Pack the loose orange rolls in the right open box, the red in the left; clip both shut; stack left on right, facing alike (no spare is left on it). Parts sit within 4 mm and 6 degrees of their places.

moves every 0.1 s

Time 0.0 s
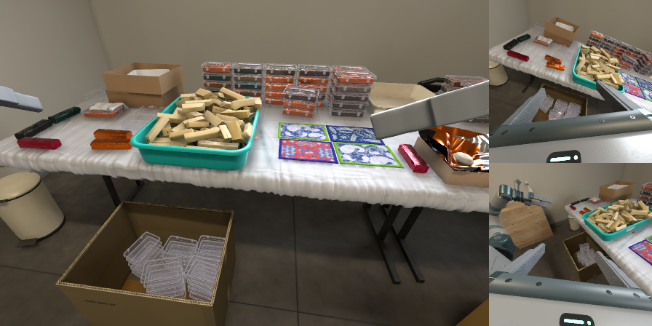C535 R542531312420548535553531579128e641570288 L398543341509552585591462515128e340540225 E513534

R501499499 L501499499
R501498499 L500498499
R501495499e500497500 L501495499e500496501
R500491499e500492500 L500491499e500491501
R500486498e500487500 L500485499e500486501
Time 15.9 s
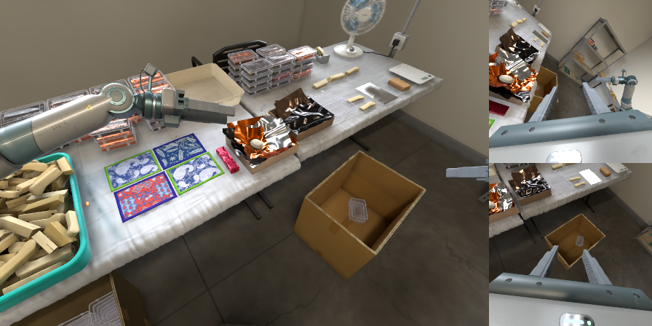C549 R643617340507579561599500488062e652611230 L494600375592534517538422450062e367582306 E503548

L518566497481501530500e540509534
L510563504483496532500e541508533
L502559512485491532500e541506531
L495554518487486532500e541505529
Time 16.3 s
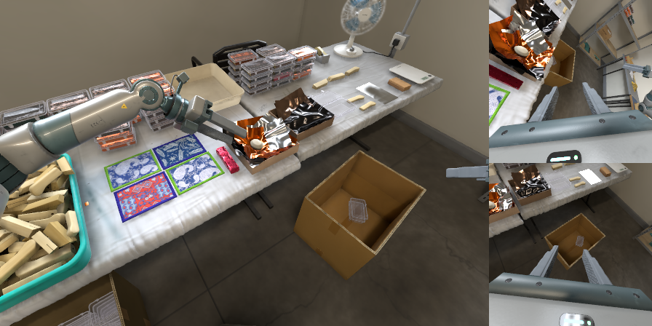C549 R643617340507579561599500488062e651611230 L497619376576565510564431465062e379584315 E503548

L490548523490482531500e540505526
L486540526492479529500e540504524
L484532529495476527500e540503523
L482523530498474525500e538502521
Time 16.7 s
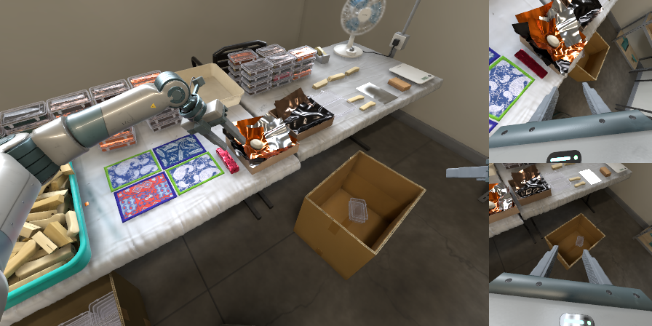C549 R643617340507579561599500488062e651611230 L494632385549585517587452487062e390586323 E503548

L481516530500473523500e537502519
L480510529502473521500e536501517
L480504528504473519500e534501515
L481499526505474516500e531500513
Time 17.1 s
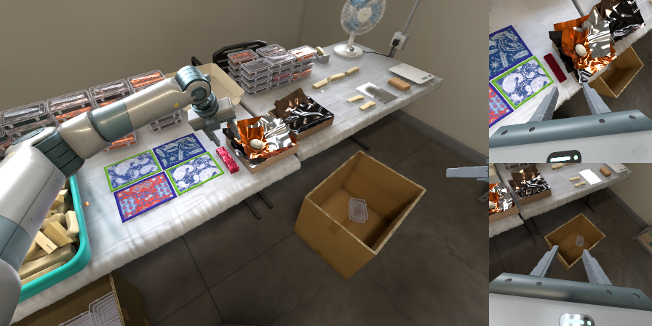C549 R643617340507579561599500488062e651611230 L488636394523593529595473513062e401586328 E503548

L482496523506475514500e529499512
L484493521507476512500e527500510
L486491518507478510500e525500509
L487490515507481508500e521500507
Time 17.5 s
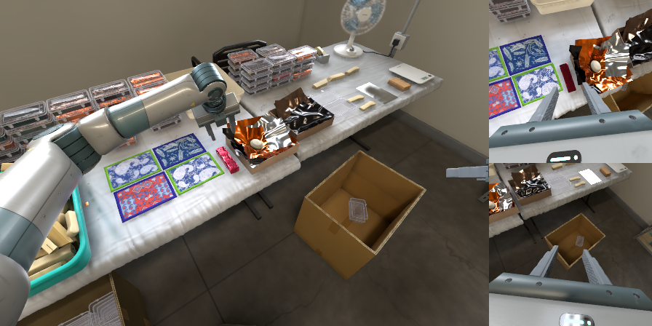C549 R643617340507579561599500488062e651611230 L483634401503592538592483535062e409586331 E503548

L490490512507484507500e519500506
L491491509506486506500e517500505
L493492506505489504500
L494494504504492503500
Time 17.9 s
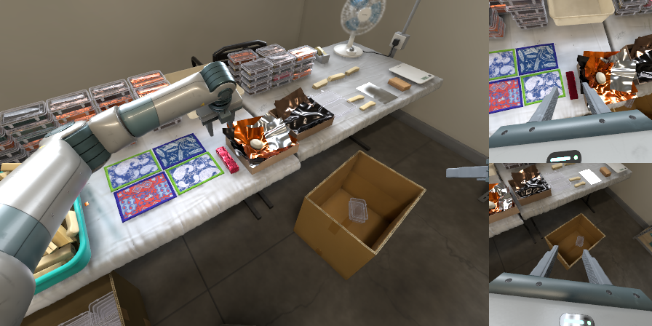C549 R643617340507579561599500488062e651611230 L481632404491590543587486547062e414586333 E503548

L496495502
hold
hold
L499499499500499500500
hold
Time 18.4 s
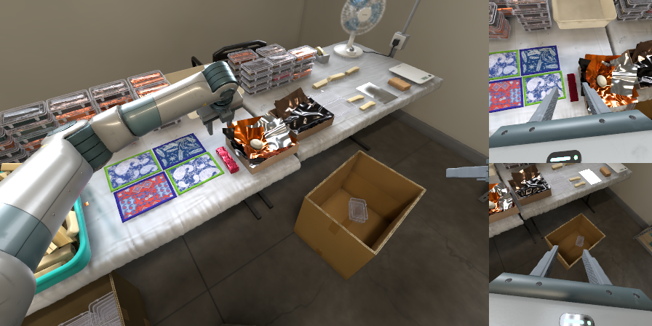C549 R643617340507579561599500488062e651611230 L480631404489589544586486549062e415586333 E503548

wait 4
L498499499
hold
hold
hold
L497523503500500500496
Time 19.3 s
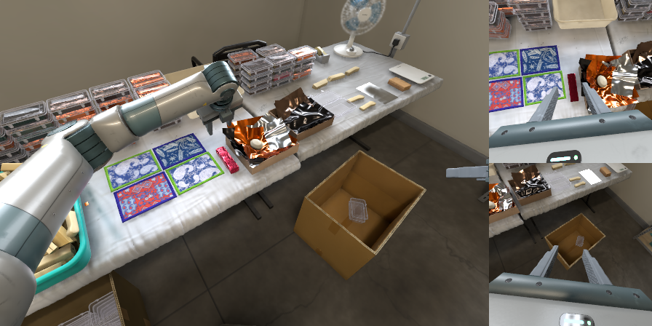C549 R643617340507579561599500488062e651611230 L480631404489589544586486550062e415586333 E503548

L494548507500500500493
L492569511
L491577513
L491579513501501499500
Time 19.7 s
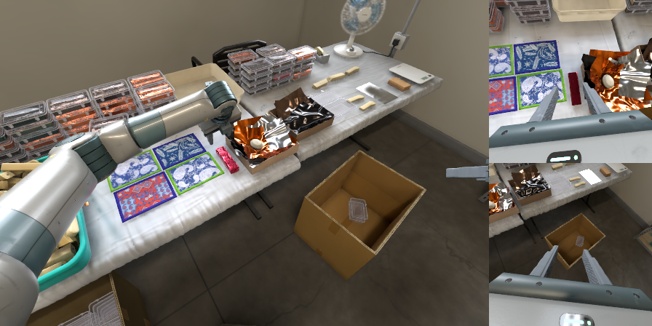C549 R643617340507579561599500488062e651611230 L479648407488589543585487550062e416593331 E503548

L492576512
L493556508
L496532504
hold
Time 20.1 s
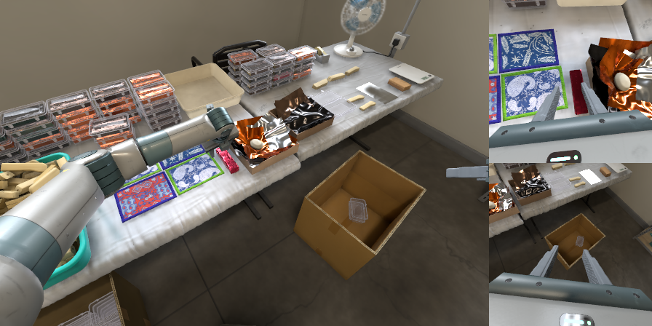C549 R643617340507579561599500488062e651611229 L477668411489589544586486549055e418602327 E503548

L499503500
hold
hold
hold
hold
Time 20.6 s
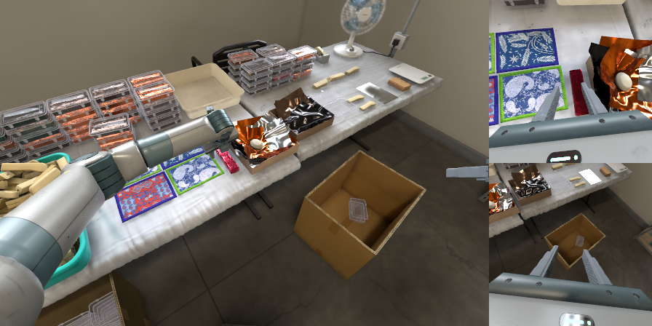C549 R643617340507579561599500488062e651611230 L477669411489589544586486549055e418602327 E503548

L502504509
L505510518500499501500
L508515523
L507518522
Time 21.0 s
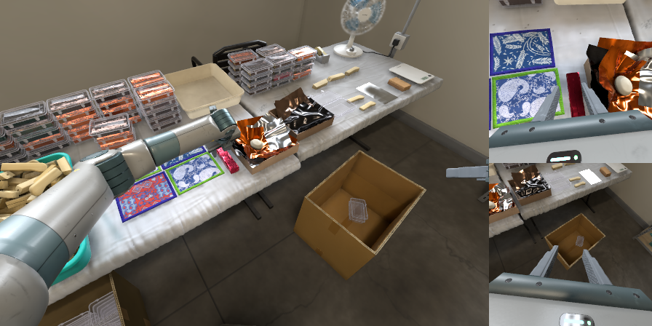C549 R643617340507579561599500488062e651611230 L478672416488589544586487550055e423602328 E503548

L505518515
L502517508
L500516503
L499514500
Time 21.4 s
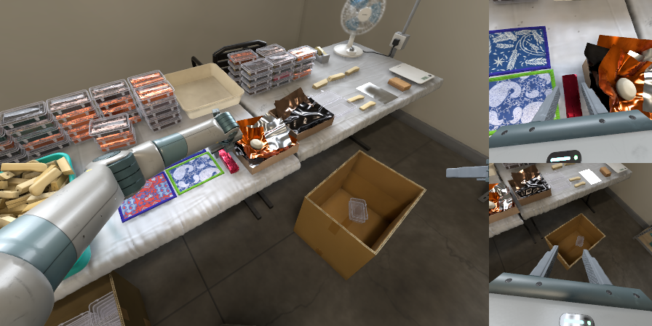C549 R643616340507579561599500488062e651611230 L479678419488589544586487550055e429603328 E503548

L499510499
hold
hold
L499500499500499500497
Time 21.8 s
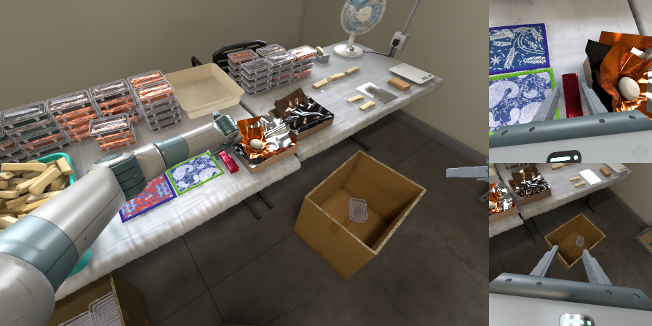C549 R643617340507579561599500488062e651611229 L479680419488589544586487550055e430604328 E503548

hold
hold
L499499499500500500497
hold
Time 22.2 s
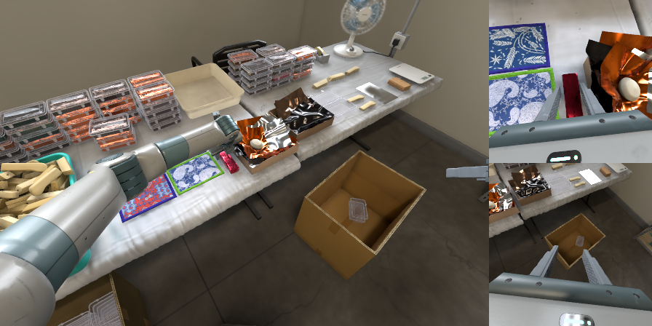C549 R643617340507579561599500488062e651611230 L479680419488589544585487551049e430604328 E503548

L499499499500500500497
hold
L499499499500500500497
hold
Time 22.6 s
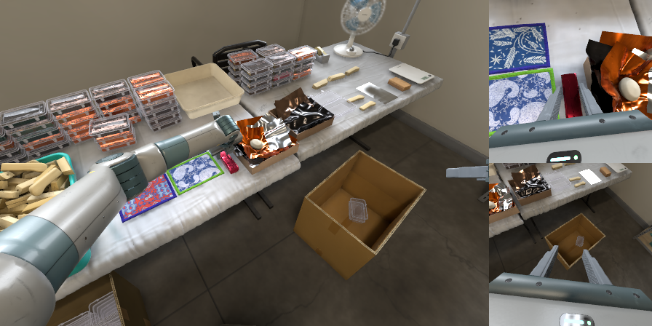C549 R643617340507579561599500488062e651611230 L479680419488589544585487551043e430604328 E503548

L499499499500500500497
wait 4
L496490497500500499500
L493482495
L490470494501501499500
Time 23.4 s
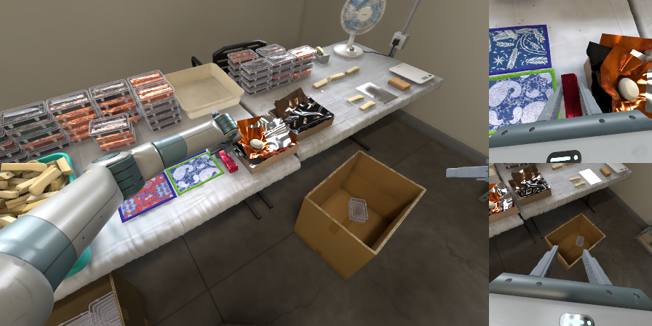C549 R643617340507579561599500488062e651611229 L478677418488589544585486551042e428604328 E503548

L488462491
L480457484500504500500
L469455475499507501500
L458456467498509502500
